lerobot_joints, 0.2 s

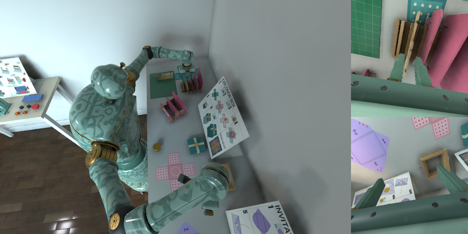R joints 132 51 -94 78 -133 144 152, 554 -364 1080, 0 0 -100, 0 100 0, 110. L joints 90 79 -73 102 125 -114 -21, 472 464 872, 0 0 -100, 99 16 0, 22. Torso joints 203. Base. Camera 493 -461 1727, -9 56 -82, 100 5 -7
{"right_j1.pos": 132.5, "right_j2.pos": 51.1, "right_j3.pos": -94.2, "right_j4.pos": 77.7, "right_j5.pos": -132.8, "right_j6.pos": 143.5, "right_j7.pos": 151.9, "right_grip.pos": 100, "left_j1.pos": 90.0, "left_j2.pos": 79.5, "left_j3.pos": -73.3, "left_j4.pos": 101.6, "left_j5.pos": 125.5, "left_j6.pos": -113.8, "left_j7.pos": -21.3, "left_grip.pos": 20, "t1.pos": 203.4, "forward.pos": 0.0, "left.pos": 0.0, "turn_left.pos": 0.0}

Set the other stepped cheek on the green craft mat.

{"right_j1.pos": 132.5, "right_j2.pos": 51.1, "right_j3.pos": -94.2, "right_j4.pos": 77.6, "right_j5.pos": -132.8, "right_j6.pos": 143.5, "right_j7.pos": 151.9, "right_grip.pos": 100, "left_j1.pos": 88.6, "left_j2.pos": 79.5, "left_j3.pos": -73.5, "left_j4.pos": 101.7, "left_j5.pos": 123.7, "left_j6.pos": -111.6, "left_j7.pos": -22.3, "left_grip.pos": 20, "t1.pos": 203.3, "forward.pos": 0.0, "left.pos": -0.1, "turn_left.pos": 0.0}
